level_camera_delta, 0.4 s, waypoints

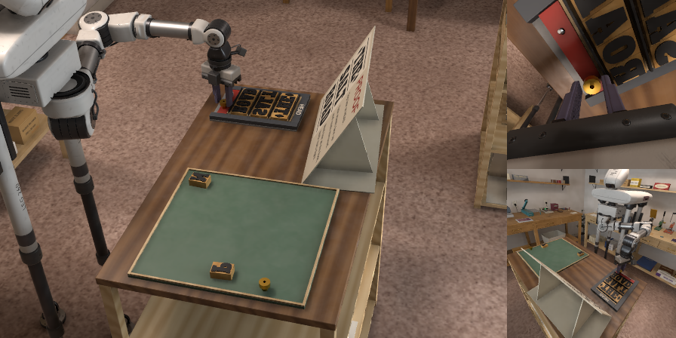R -147 1180 1861, 0 100 0, 84 0 -55, 31. Base. Camera 1226, -3 61 79, 100 5 0

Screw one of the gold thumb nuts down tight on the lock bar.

R500499500500511500486 B500500500
